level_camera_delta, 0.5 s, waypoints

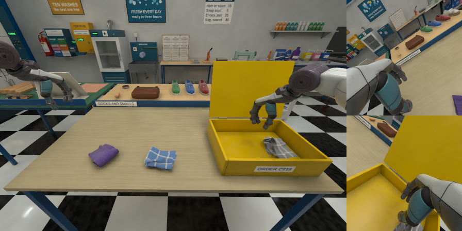R 423 361 521, 3 99 -15, -18 15 97, 37, tips 21 30 153, 33 87 155, 9 87 154. L -522 265 553, 0 100 0, 0 0 -100, 60, tips 21 -18 153, 34 -98 154, 9 -99 154. Base. Head 0 32. Camera 519, 0 52 85, 100 0 0

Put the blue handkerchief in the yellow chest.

R300497469504446505508t500496500i500504500m500504500 L500500500500500500501t500500500i500500500m500500500 B500500500 E500500
